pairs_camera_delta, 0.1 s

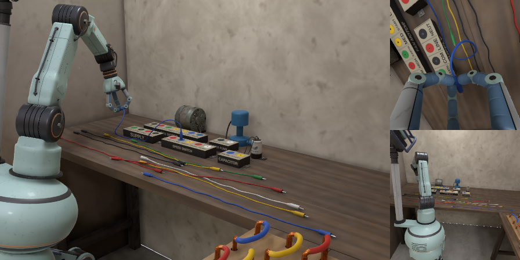R -321 -83 1954, 24 94 22, -96 21 17, 6, tips 0 -10 130, 11 8 133, -10 -1 130. Base. Camera 560, -1 -96 -26

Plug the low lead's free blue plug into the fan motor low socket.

position x=+39 y=+0 z=-40 rotation rx=-2.9 ry=+0.4 rz=-5.0 grip=-6 thumb thumb_x=+0 thumb_y=+6 thumb_z=-4 index index_x=-13 index_y=-10 index_z=-10 middle middle_x=+13 middle_y=+0 middle_z=-8 | base forward=+0 left=+0 turn_left=+0.0
